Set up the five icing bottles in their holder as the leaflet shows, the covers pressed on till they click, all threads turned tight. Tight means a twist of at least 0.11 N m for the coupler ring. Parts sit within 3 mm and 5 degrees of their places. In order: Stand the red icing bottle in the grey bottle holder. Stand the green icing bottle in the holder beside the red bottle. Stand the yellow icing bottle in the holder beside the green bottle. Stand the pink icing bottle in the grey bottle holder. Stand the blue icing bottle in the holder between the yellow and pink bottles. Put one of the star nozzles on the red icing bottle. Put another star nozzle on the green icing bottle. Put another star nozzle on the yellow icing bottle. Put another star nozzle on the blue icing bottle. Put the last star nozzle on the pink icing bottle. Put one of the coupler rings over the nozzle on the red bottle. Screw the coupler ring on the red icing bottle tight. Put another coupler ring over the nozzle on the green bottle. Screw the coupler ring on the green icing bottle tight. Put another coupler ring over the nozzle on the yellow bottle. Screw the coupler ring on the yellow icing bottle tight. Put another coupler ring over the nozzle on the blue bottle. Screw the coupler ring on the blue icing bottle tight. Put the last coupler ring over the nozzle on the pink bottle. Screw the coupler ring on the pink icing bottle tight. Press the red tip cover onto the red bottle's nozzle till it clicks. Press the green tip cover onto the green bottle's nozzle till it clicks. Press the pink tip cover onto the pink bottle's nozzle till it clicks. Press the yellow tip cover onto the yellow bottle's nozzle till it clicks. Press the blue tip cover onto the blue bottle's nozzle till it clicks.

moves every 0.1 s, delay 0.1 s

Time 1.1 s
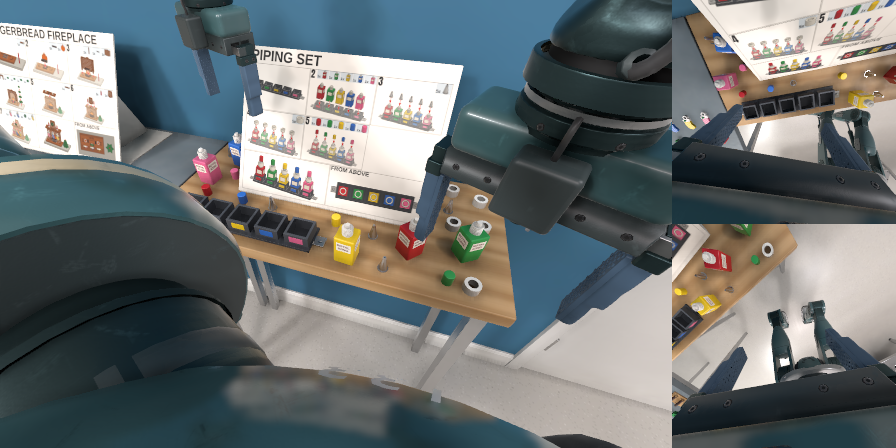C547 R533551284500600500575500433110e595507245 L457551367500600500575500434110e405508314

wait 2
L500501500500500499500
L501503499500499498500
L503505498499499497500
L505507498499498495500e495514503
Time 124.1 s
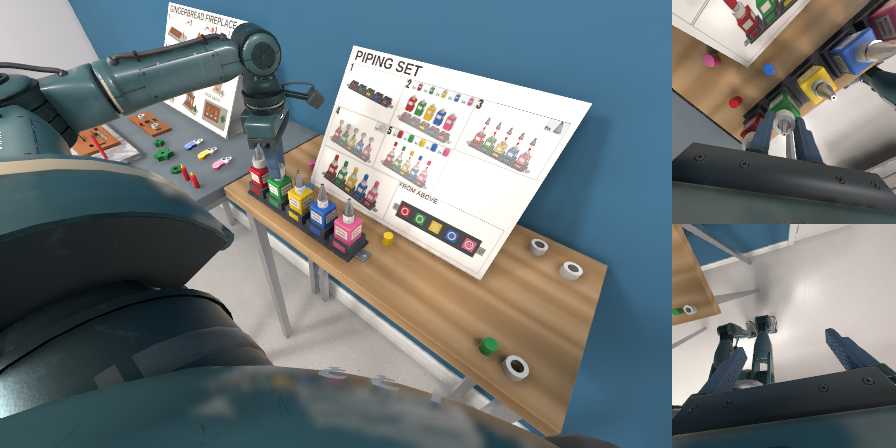C547 R604552221501600500575500434110e612530155 L470587370501600501481501402028e408540327

L501502500499559500500
L500502500499558500500
L500501499500559500500
L500501499500559500500
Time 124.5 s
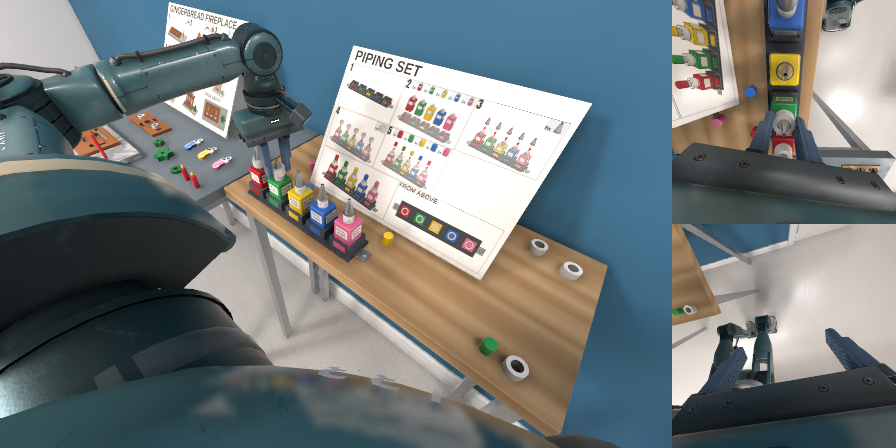C547 R604552221501600500575500434110e612530155 L470588370501600500414501448028e408541328

L500502499500559500500
L500502500500558501500
L501502500500558501500
L500502500499554501500
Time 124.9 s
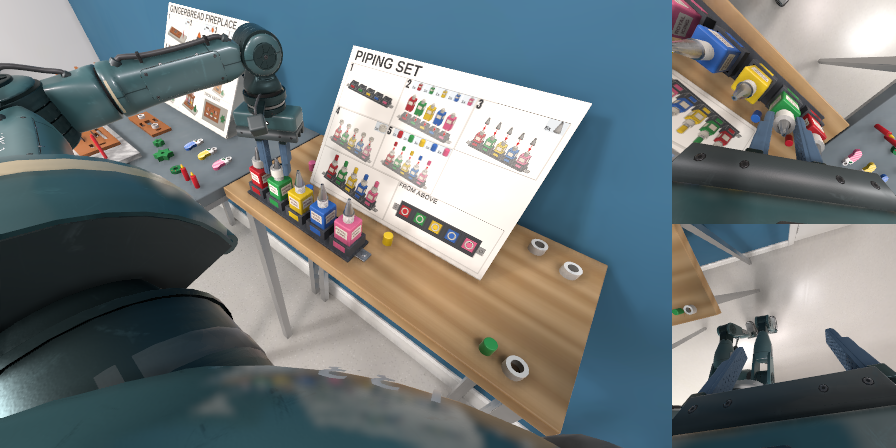C547 R604552221500600500575500434110e612530155 L470588370500600501405500530028e408541328

L500501500500535500500
L500501500500514500500
hold
hold
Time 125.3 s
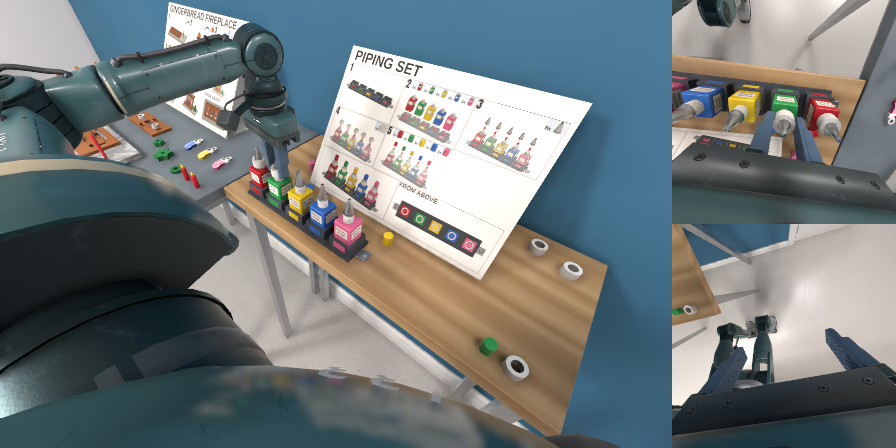C547 R604552221501600500575500434110e612530155 L470588370500600501432500574028e409541328

L500501500500477500511
L500501500500453500500
L500501500500442500500
L500500500501442500500
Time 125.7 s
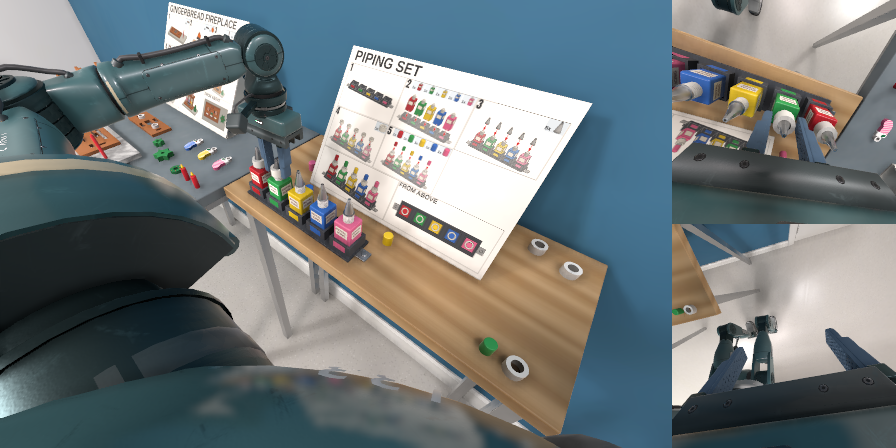C547 R604552221501600500575500434110e612530155 L470588370500600500413500549038e409541328

L500500500501442500500
L500500500500442500500
L500500500500442500500
L500500500500442500500
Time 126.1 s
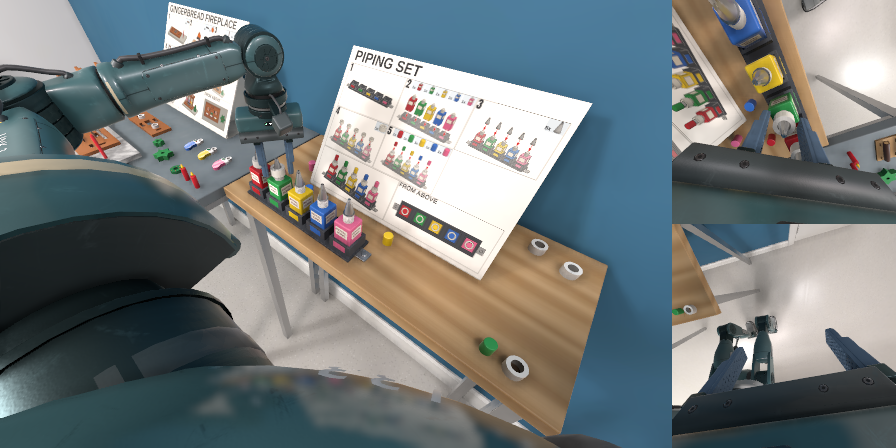C547 R604552221501600500575500434110e612530155 L470588370500600500405500468039e409541328

L500500500501442500500
L500500500501441500500
L500500500500442500500
L499500500500443499500
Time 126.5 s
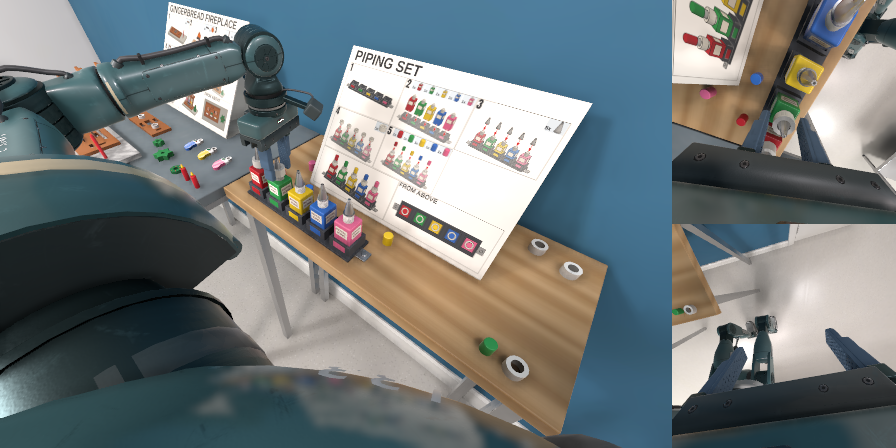C547 R604552221501600500575500434110e612530155 L470588370500600501461501408039e409541328

L500500500500442499500
L500500499501442500500
L500500499500442500500
L500500500500442500500
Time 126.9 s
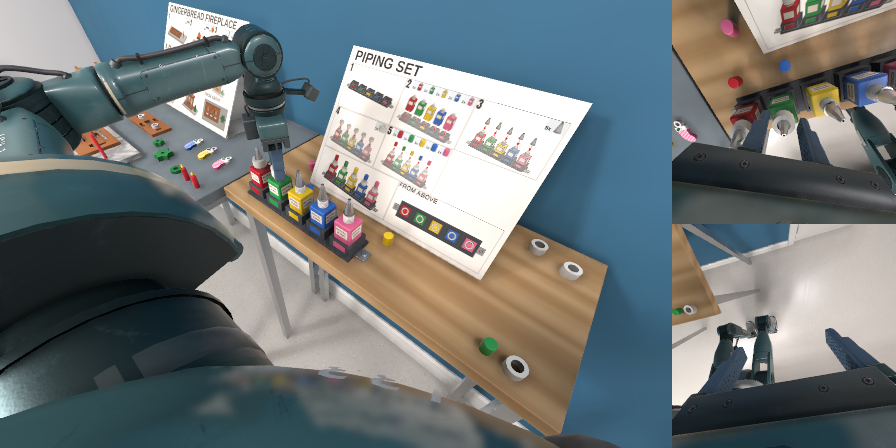C547 R604552221501600500575500434110e613530155 L470588370500600501542501409039e408541327

L500500500500442500500
L500500500500442500500
L500500500500442500500
L500500500501441500500
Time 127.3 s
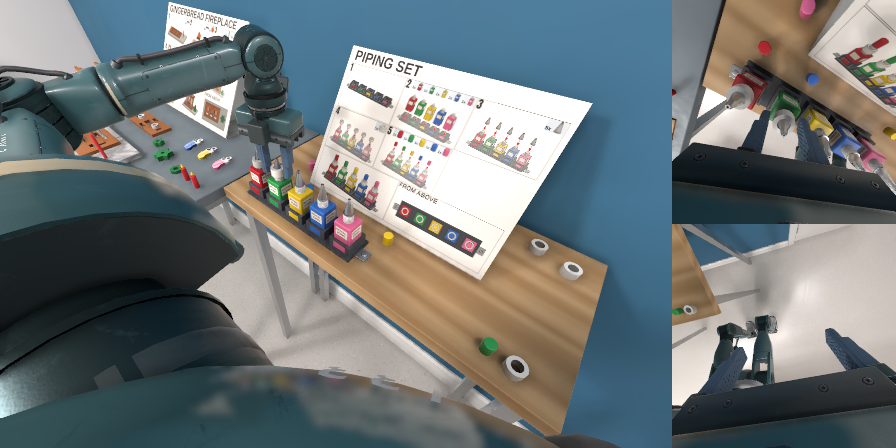C547 R604552221501600500575500434110e612530155 L470588370500600501595500470039e408541327

L501500500501442500500
L500500500500442500500
L500500500500442499500
L500500500501442499500
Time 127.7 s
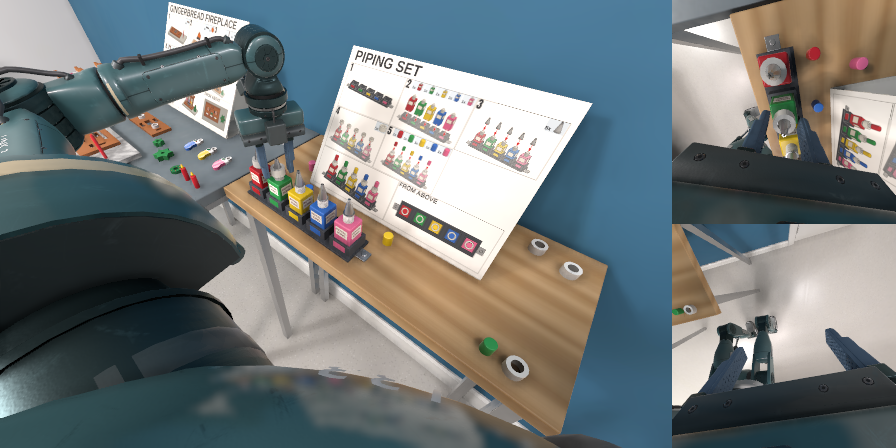C547 R604552221501600500575500434110e612530155 L470588370499600501586500551039e409542328

L500500500501442500500
L500500500500442500500
L500500500500442500500
L500500500500446500500
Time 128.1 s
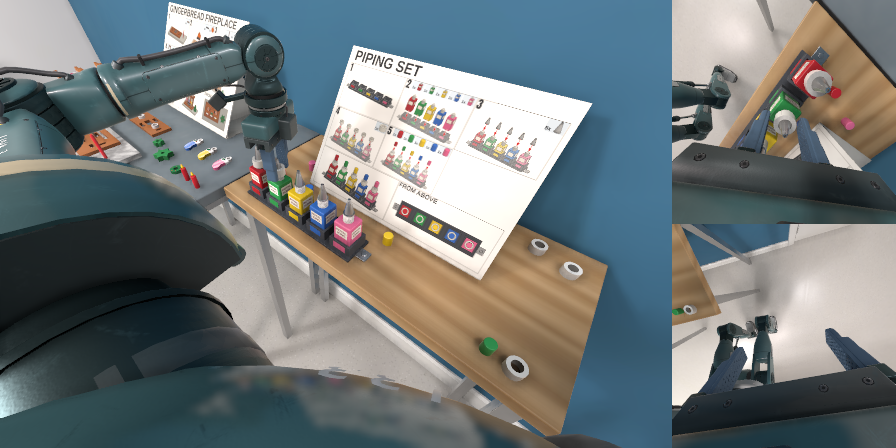C547 R604552221501600500575500434110e612530155 L470588370500600501519499598039e409542328

L501500501500466500500
L501500501500487500500
L500500500
hold
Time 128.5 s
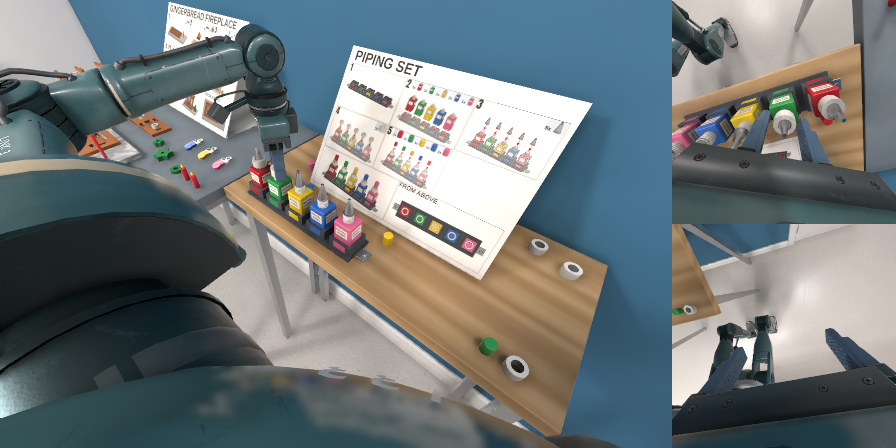C547 R604552221501600500575500434110e612530155 L470588370499600500468500595039e409542328

L500500500500502500486
L500500500500512500500
L500500500500525500500
L500500499500541500500
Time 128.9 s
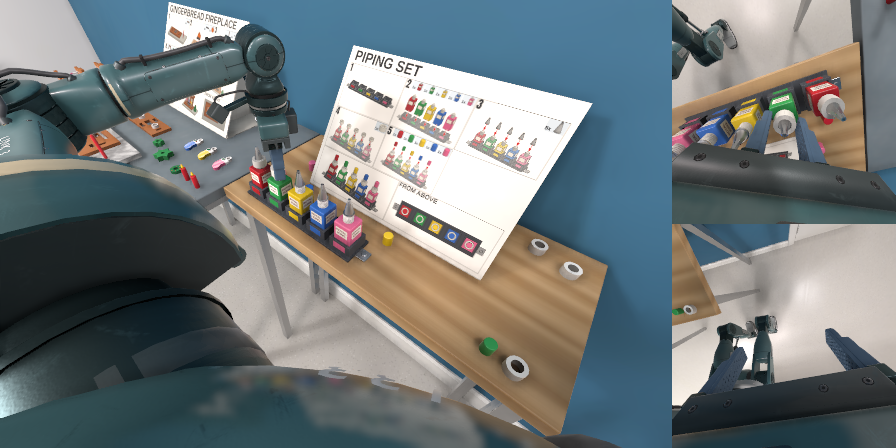C547 R604552221501600500575500434110e612530155 L470588370499600500474500597029e409542328

L500500499499553500500
L500501499499559500500
L500501500499560499496
L500500499499561499500
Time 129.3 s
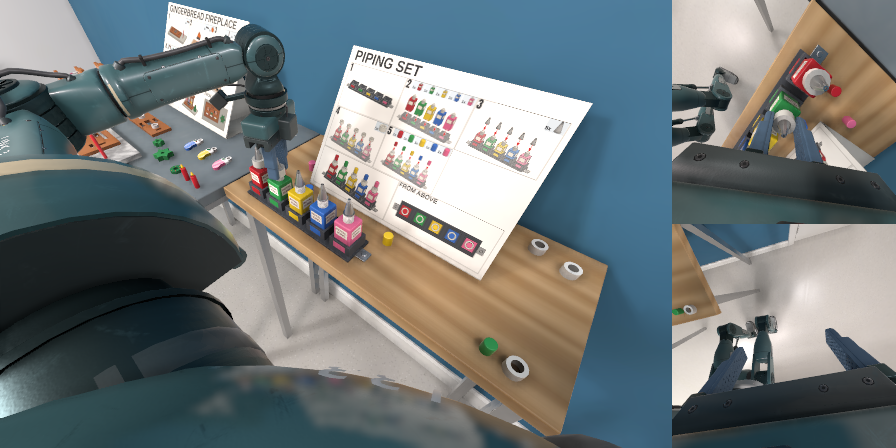C547 R604552221500600500575500434110e612530155 L470588370500600500542500591028e409542328

L500500499499561500500
L500500499499560500500
L499500500499560500500
L499501500499560500500
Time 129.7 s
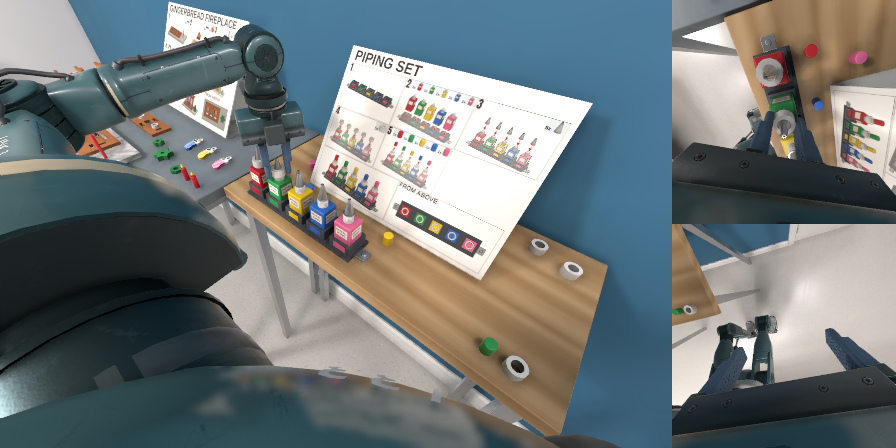C547 R604552221501600500575500434110e612530155 L470588369500600500597500526028e409542328

L499500500499561500500
L500500500499560500500
L500500500500560500500
L500500500500560500500
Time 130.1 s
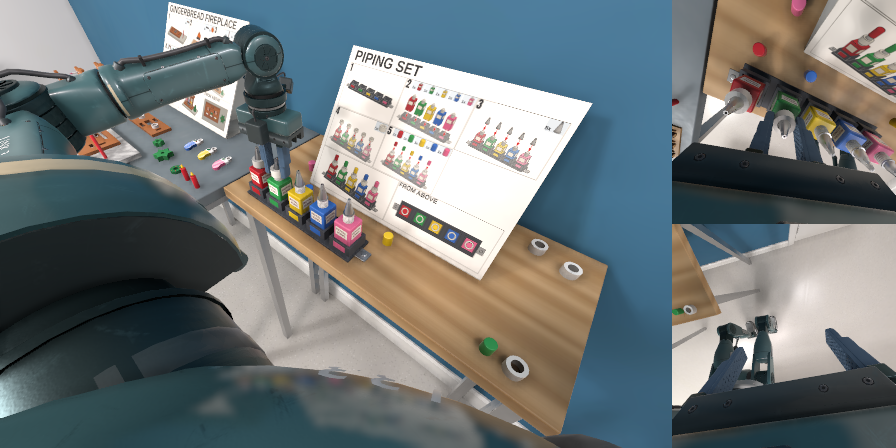C547 R604552221501600500575500434110e612530155 L470588370500600499582500443028e409542328

L500500500499560500500
L500501500499561500500
L500500500499561500500
L500500500499560500500
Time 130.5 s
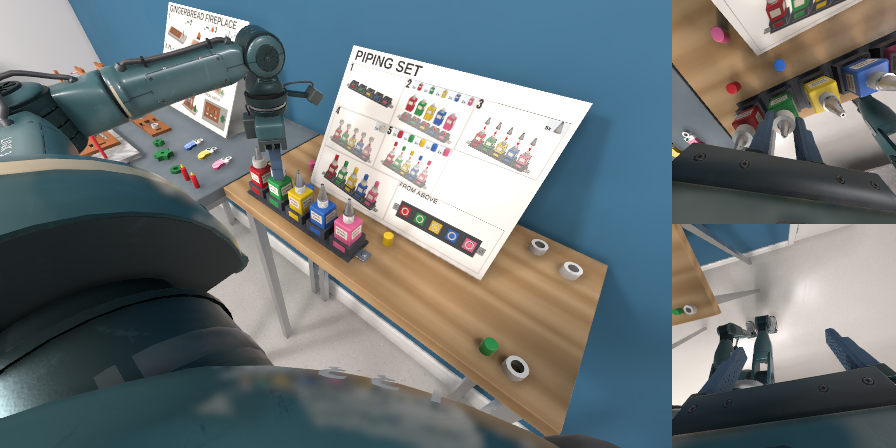C547 R604552221501600500575500434110e612530155 L470588370499600500509500400028e409543328

L500500500499560500500
L500500499499560500500
L500501499499560500500
L500501499499561500500
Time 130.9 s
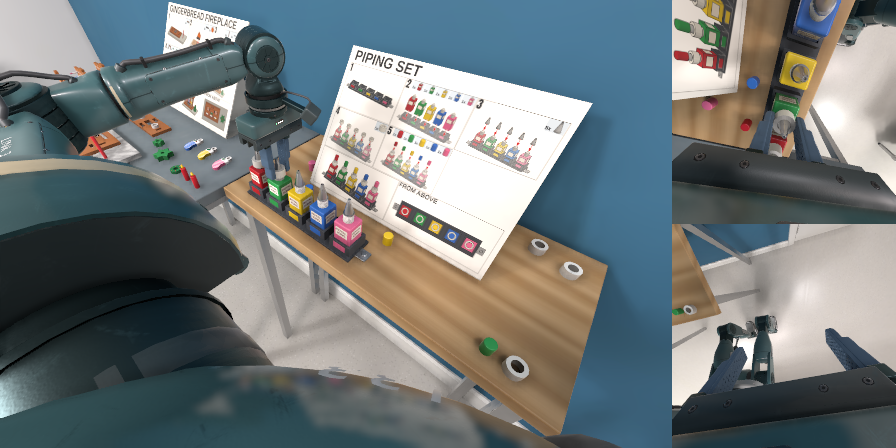C547 R604552221501600500575500434110e612530155 L470588370499600501430500428028e409543328

L500501500499560500500
L500501500498560500500
L500500499499560500500
L500500499499560500500
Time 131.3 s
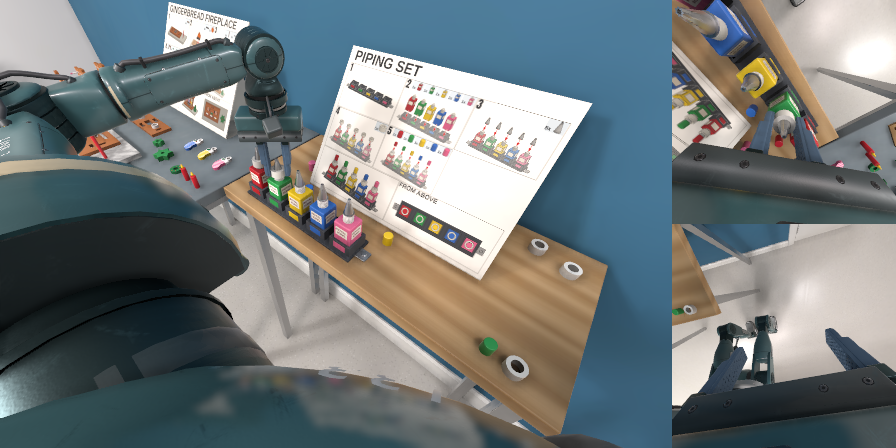C547 R604552221501600500575500434110e612530155 L470588370500600501400500507028e409543328

L500501499499557500500
L500501500500536500500
L500500500500514500500
hold
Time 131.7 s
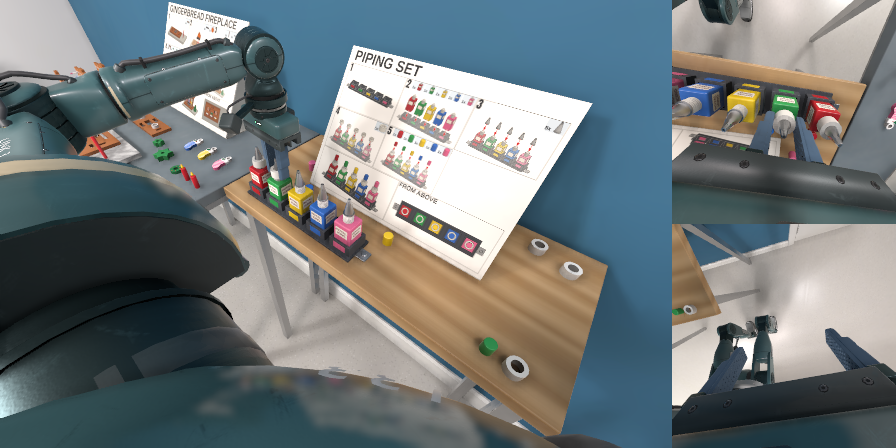C547 R604552221500600500575500434110e612530155 L470589370500600501431499572028e409543328

hold
L500500500500477500511
L500500500500453500500
L500500500500443500500
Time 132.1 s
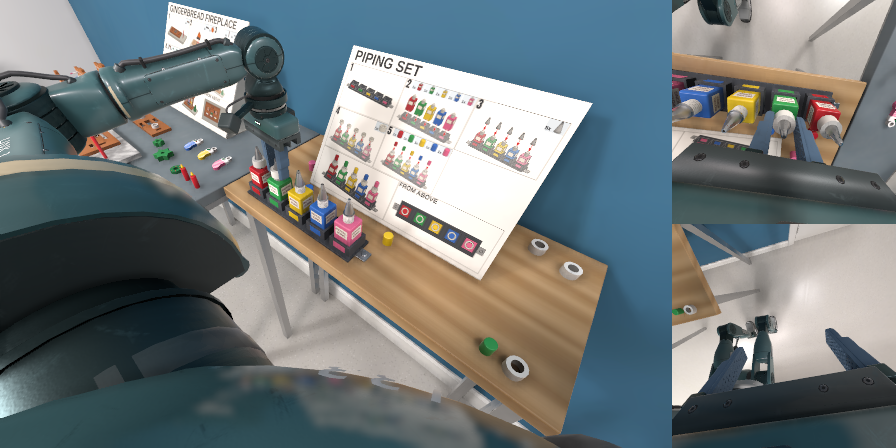C547 R604552221501600500575500434110e612530155 L470588370500600500425500566032e409543328

L500500500500442500500
L500500500501442500500
L500500500501442500500
L500500500500442500500
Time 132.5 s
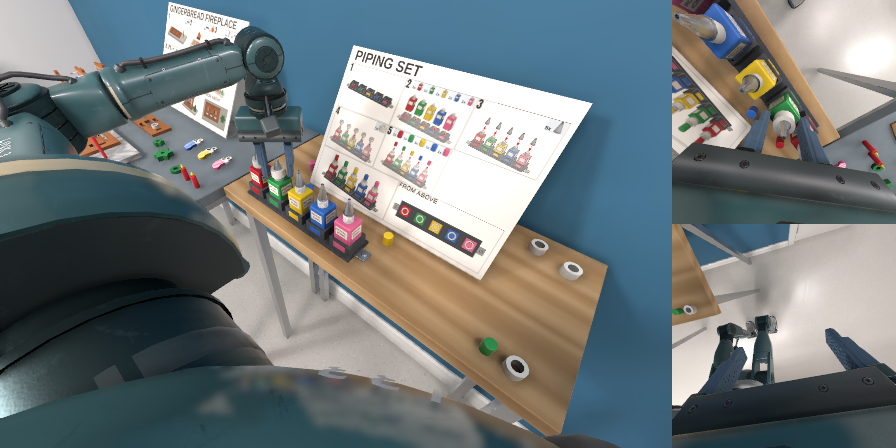C547 R604552221501600500575500434110e612530155 L470589370500600500401500489039e409543328

L499500500500442500500
L499500500500442500500
L500500500500442500500
L500500500500442500500
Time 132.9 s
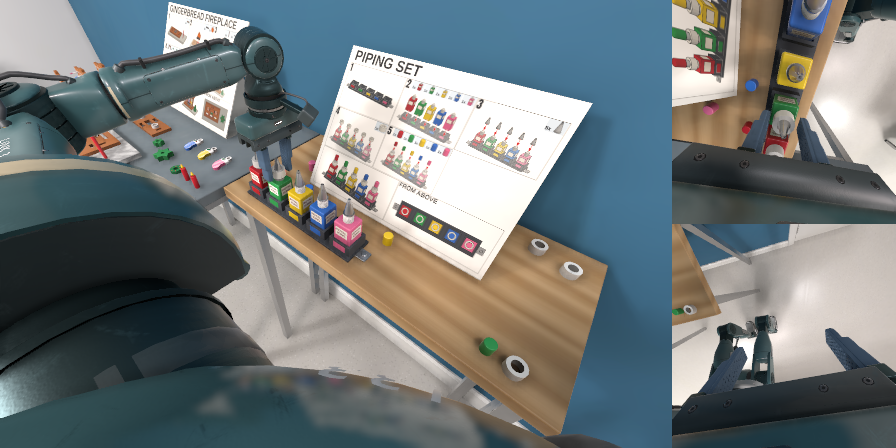C547 R604552221501600500575500434110e612530155 L470589370500600500442500418039e409543327

L500500500500442500500
L500500500501442500500
L500500499501442500500
L500500499500442500500
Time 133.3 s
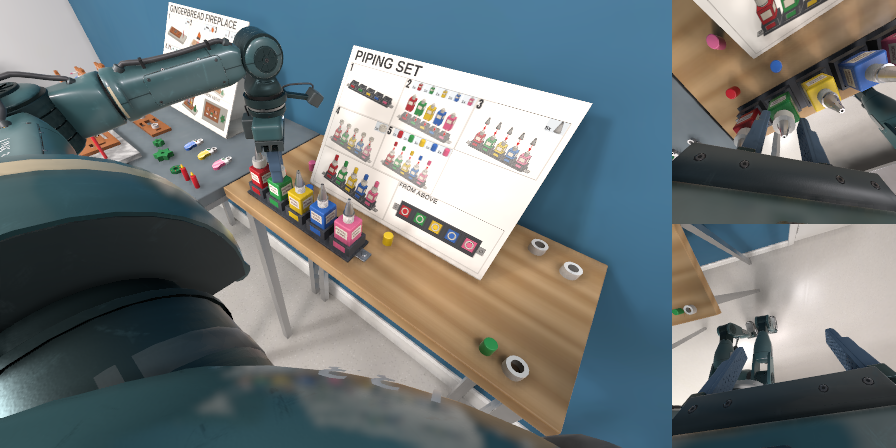C547 R604552221501600500575500434110e612530155 L470589370500600500522500402039e408543327

L500500500500442500500
L501500500500442500500
L501500500500442500500
L500500500500442500500
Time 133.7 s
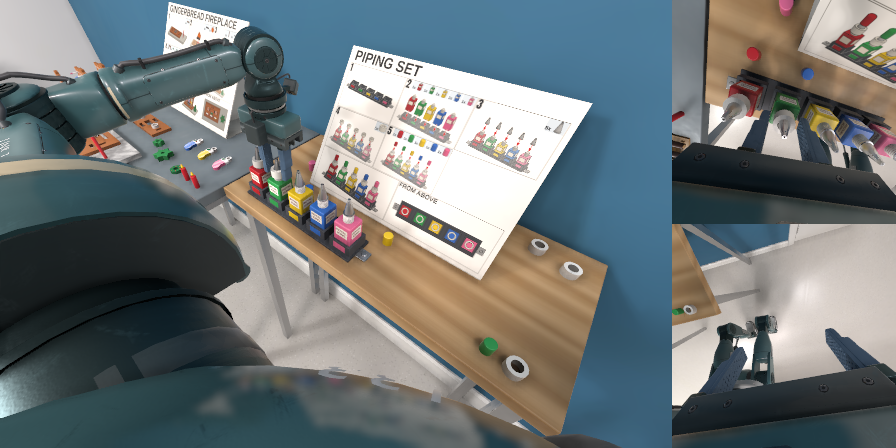C547 R604552221501600500575500434110e612530155 L470589370500600501587500451039e409543327

L500500500501442500500
L500500500501442500500
L500500500501442499500
L500500500500442499500
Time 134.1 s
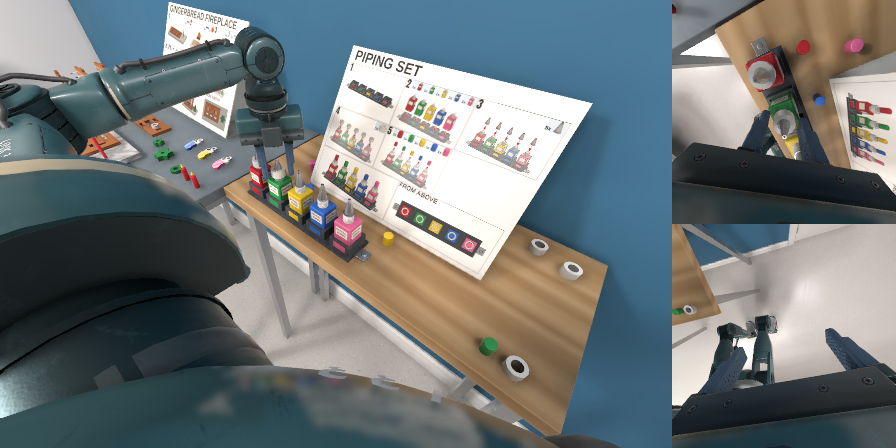C547 R604552221501600500575500434110e612530155 L470589369499600501595500532039e409543328

L500500500500442500500
L500500500500442500500
L500500501501442500500
L500500500501442500500
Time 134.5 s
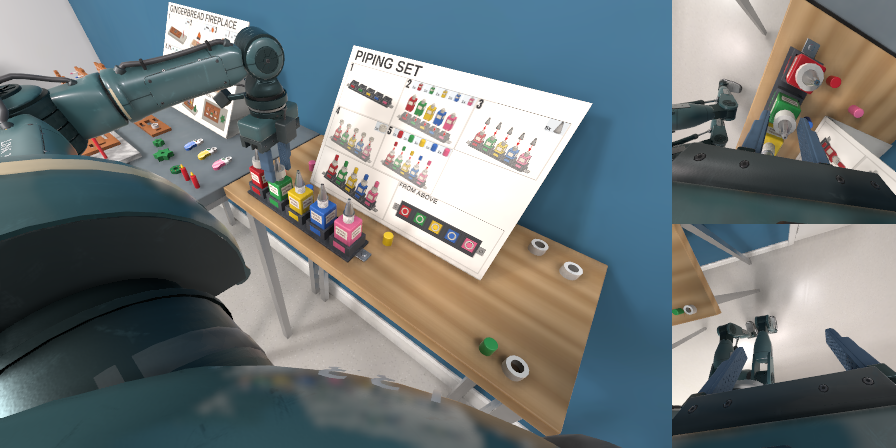C547 R604552221501600500575500434110e612530155 L470589370500600501539500592039e409543328

L500500500500446500500
L500500500500465500500
hold
hold
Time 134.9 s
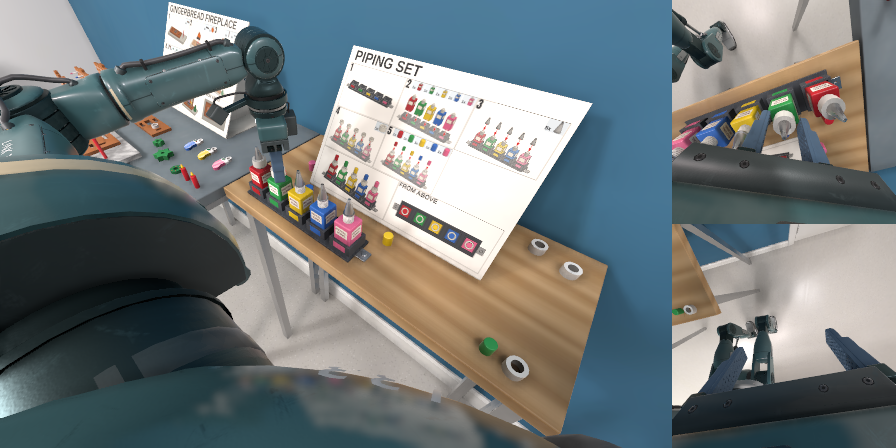C547 R604552221501600500575500434110e612530155 L470589370499600501470499595039e409544328

hold
L501500500500512500486
L500500500500526500500
L500500500499542500500
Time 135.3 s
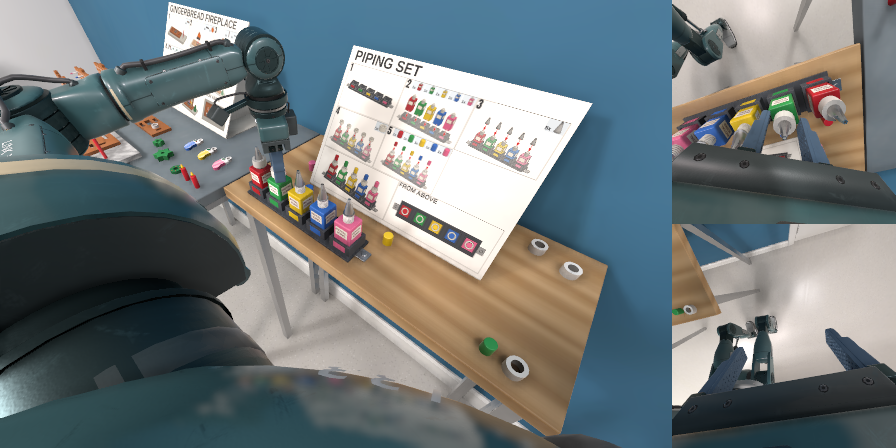C547 R604552221501600500575500434110e612530155 L470589370499600501474499597038e409544328

L500500500499553500500
L500500500499558500500
L500500499499560500500e498496500
L500500499499561500496
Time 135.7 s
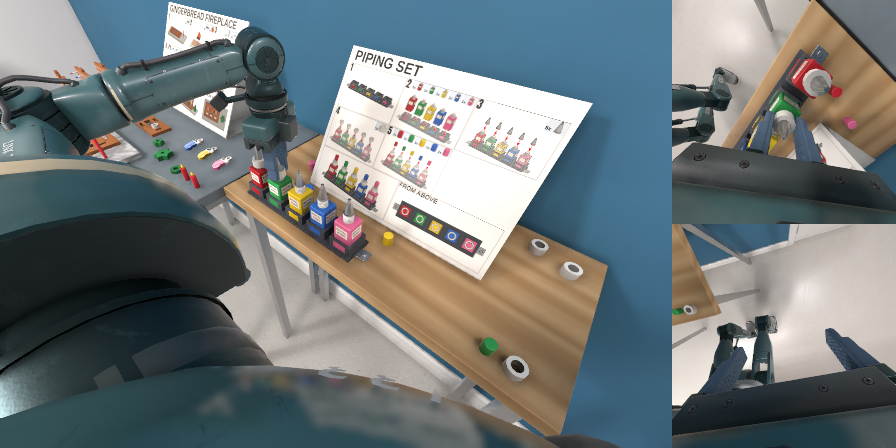C547 R604552221501600500575500434110e613530155 L470589370499600500542500591028e409544328

L500500499499560500500
L500500499499561500500
L500500499499560500500
L499500499499560500500
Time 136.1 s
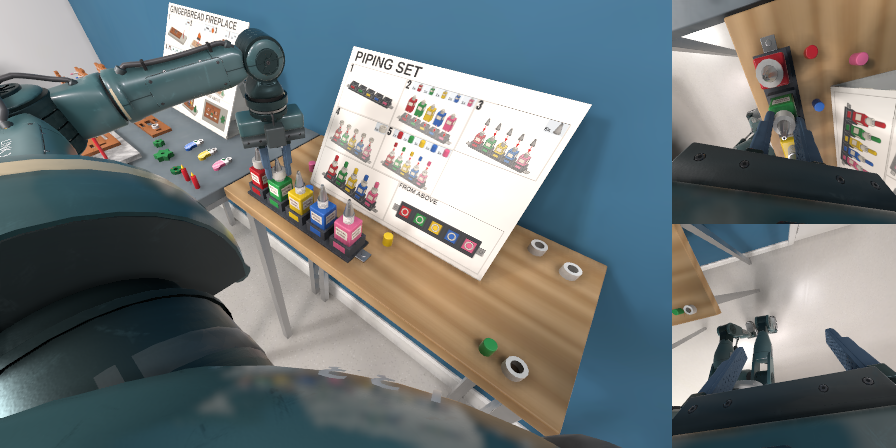C547 R604552221501600500575500434110e612531155 L470589370500600501597500526028e409543327

L499500499499560501500
L499500500499561501500
L499500500499560501500
L499500500499560501500
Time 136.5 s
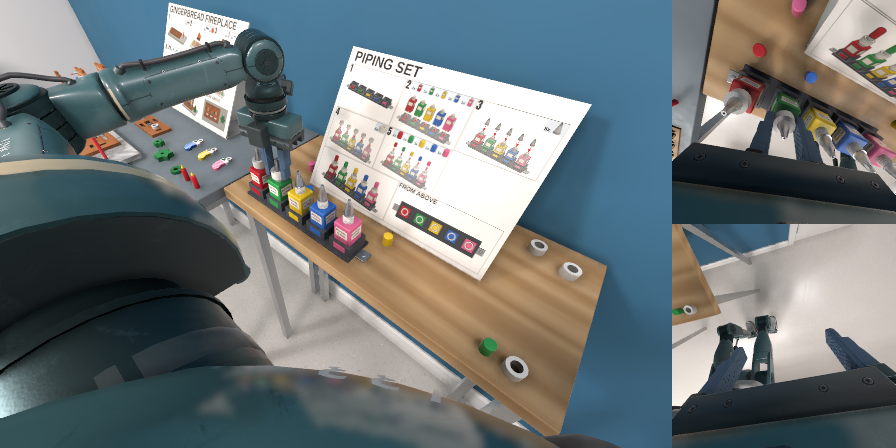C547 R604552221500600500575500434110e612531155 L470589370500600501582501443028e408543327

L500500500499560501500
L500500500499561501500
L500500500499560501500
L499500500499560500500
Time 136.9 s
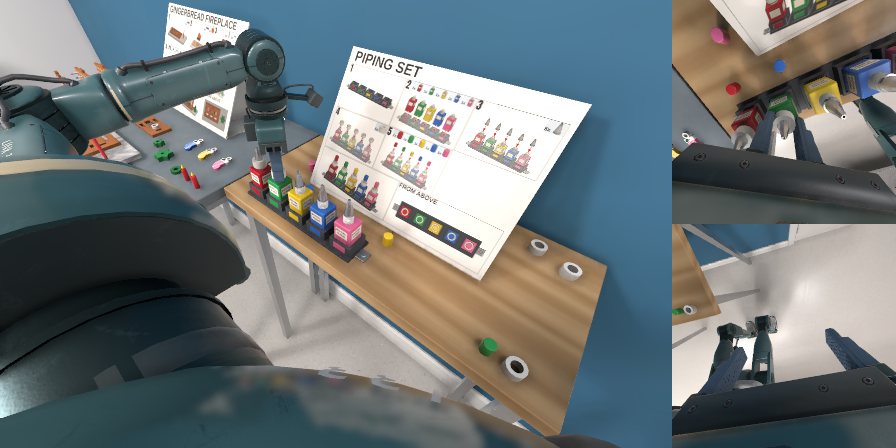C547 R604552221501600500575500434110e612531155 L470589370499600501509501400028e409544328

L499500500499560500500
L500500500499560500500
L500500500499561501500
L500500500500560501500
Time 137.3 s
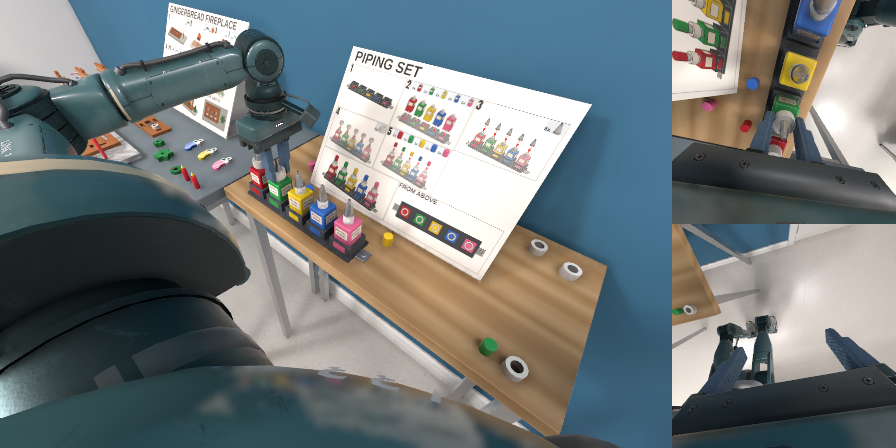C547 R604552221501600500575500434110e612531155 L470589370500600501430500429028e409543328

L500500499500560500500
L500501499499560500500
L500500500499561501500
L500500500499561501500
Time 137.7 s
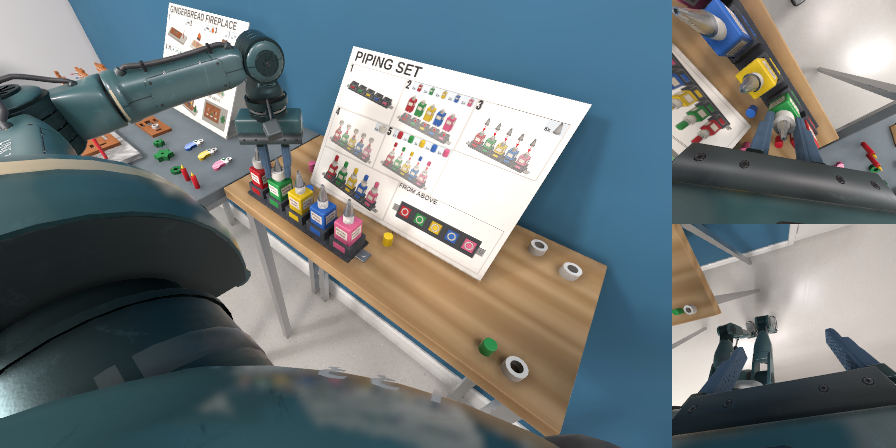C547 R604552221501600500575500434110e612531155 L470590370500600501400500507028e409543327

L500500500499557500500
L500500499499536500500
L500500499500514500500
hold
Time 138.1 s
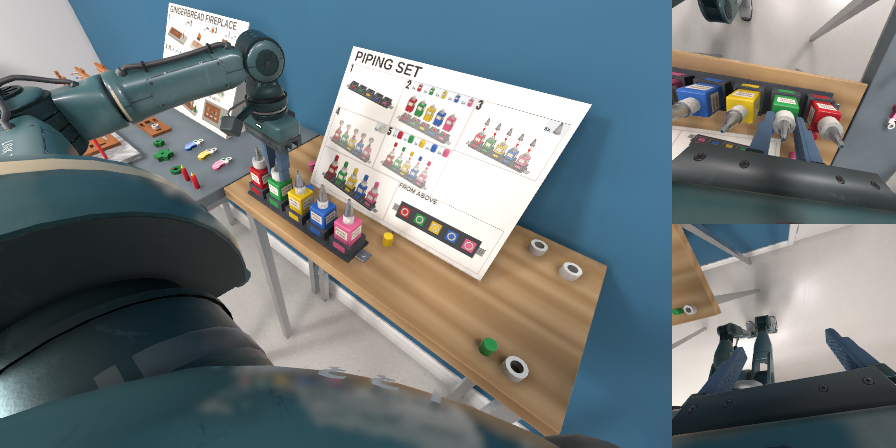C547 R604552221501600500575500434110e612531155 L470590370500600501431499573028e409544328

hold
L500500500500478500511
L500500500500456500500
L500500500500446500500
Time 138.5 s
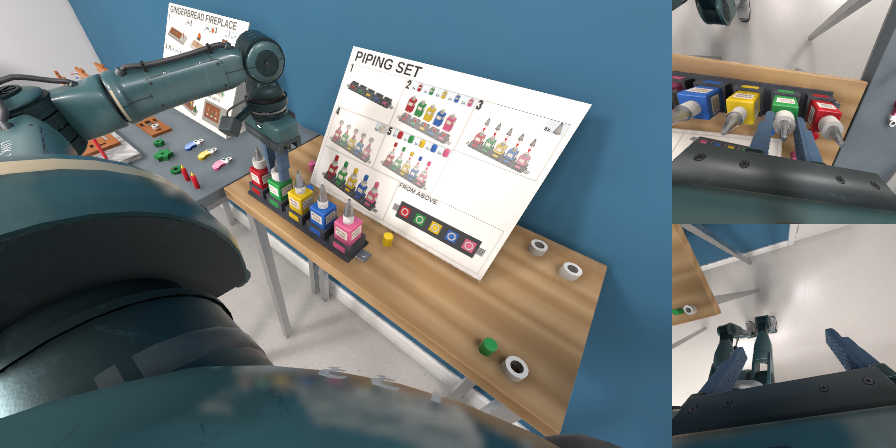C547 R604552221501600500575500434110e612531155 L470590370500600501426499567032e409544327

L499500500500446499500
L500500500500445499500
L500500500500445499500
L500500500500446500500
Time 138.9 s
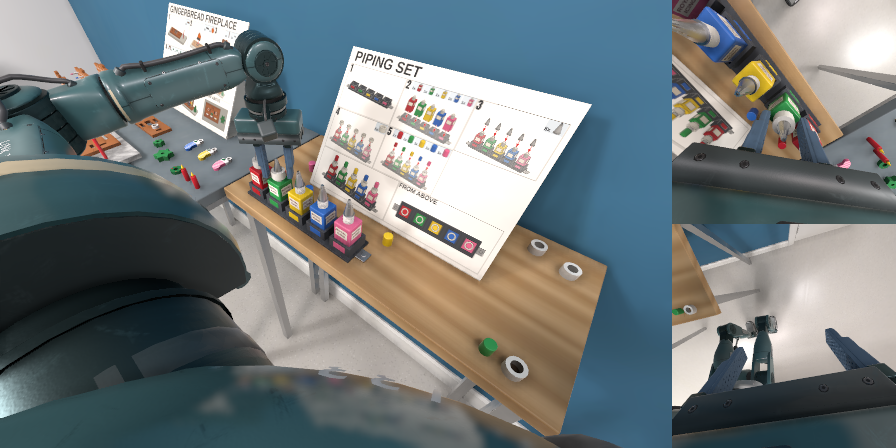C547 R604552221501600500575500434110e612531155 L470590370500600501400500494039e408543327

L500500500500446500500
L500500500500446500500
L500500500501446499500
L500500500501446499500
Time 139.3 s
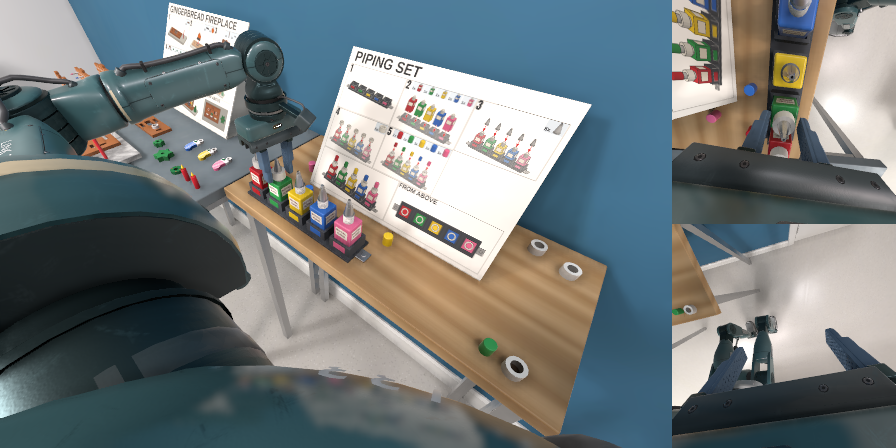C547 R604552221501600500575500434110e612531155 L470590370500600501433501426039e409544327

L500500500500446500500
L500500500500445500500
L500500500500445499500
L499500500500445499500
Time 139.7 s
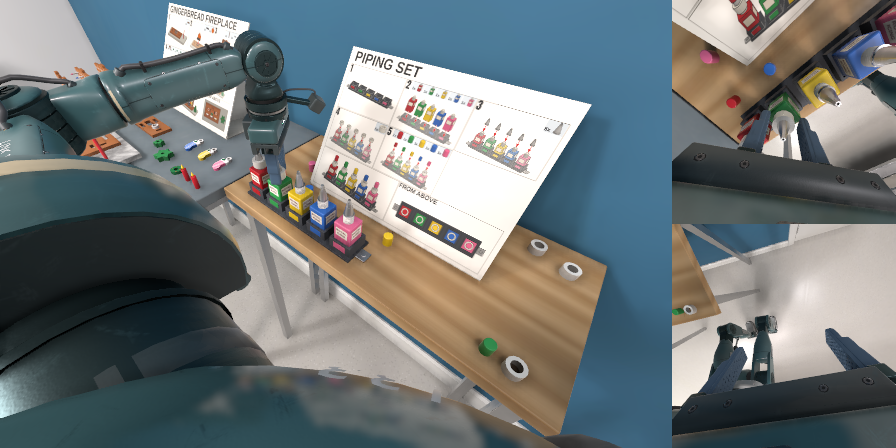C547 R604552221501600500575500434110e612531155 L470590370500600501505501400039e408543327

L500500500500449499500
L501500500500468500500
L501500500500488500500
L500500500
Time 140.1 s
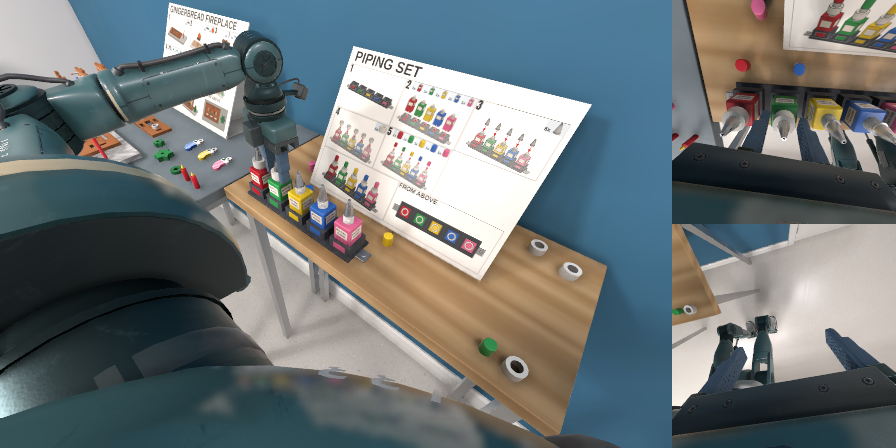C547 R604552221501600500575500434110e612531155 L470590370500600502566501425039e408543327

hold
L500500500500502500486
L500500500500512500500
L500500500500524500500
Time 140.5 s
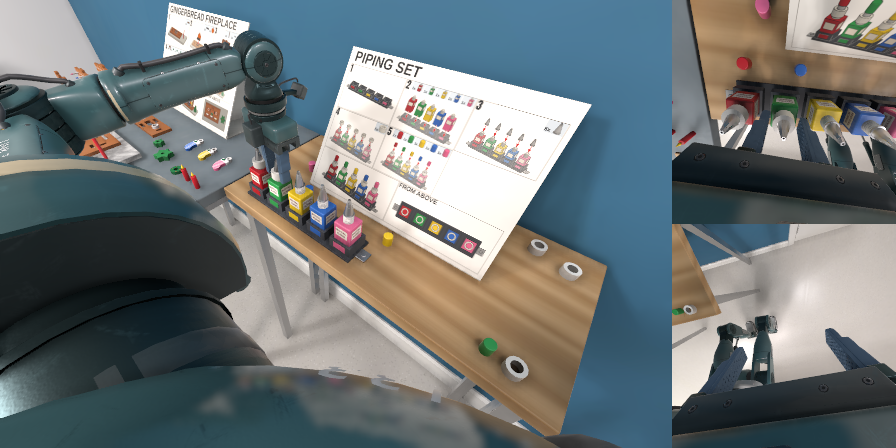C547 R604552221501600500575500434110e612531155 L470590370500600502566501425036e408543327

L500500500500539501500
L500500500500550501500
L500500500500556501496
L500500500500557501500
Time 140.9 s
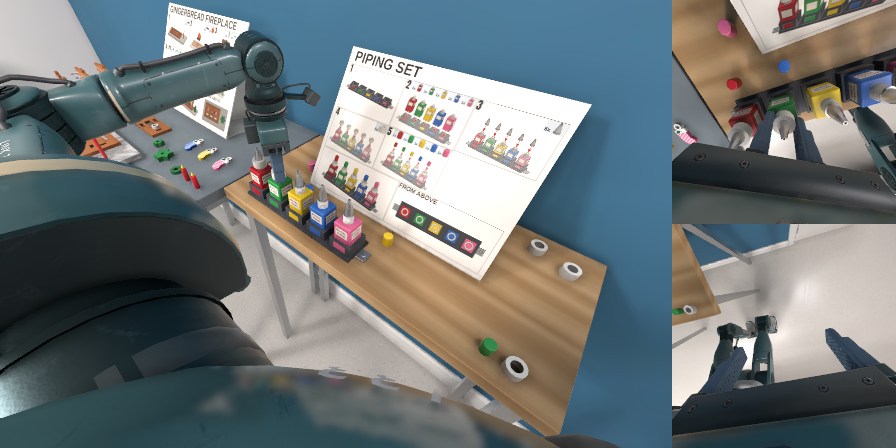C547 R604552221501600500575500434110e612531155 L470590370500600502521501402028e408543327

L500500500500557501500
L500500500500557500500
L500500500500558500500
L500500500500558500500
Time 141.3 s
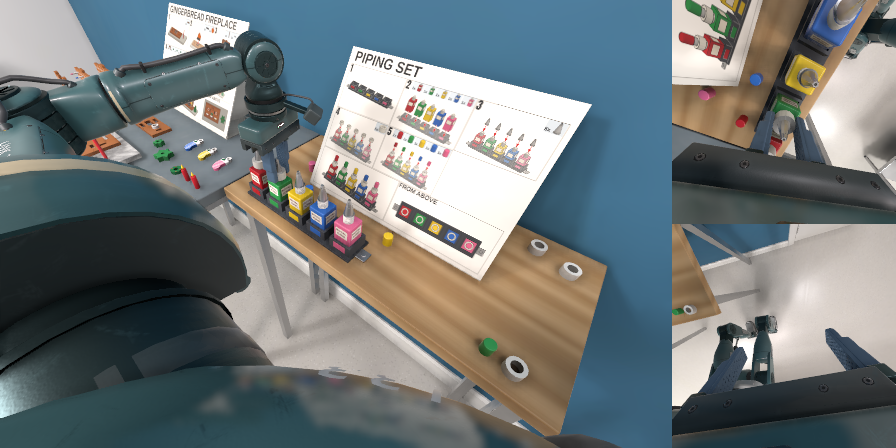C547 R604552221501600500575500434110e612531155 L470590370500600502442501418028e408544327

L500500500500557501500
L500500500501558501500
L501500500501558501500
L501500500500554500500
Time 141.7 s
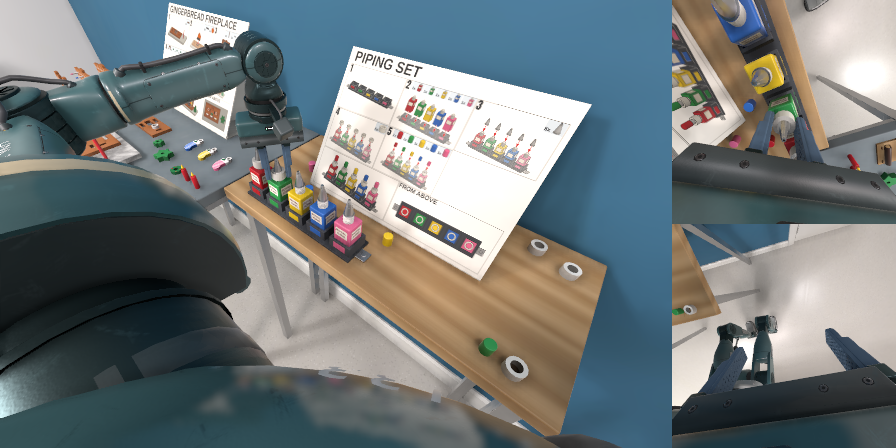C547 R604552221501600500575500434110e612531155 L470590370500600502401501487029e408544327

L501500500500536500500
hold
L501500500500503500500
hold
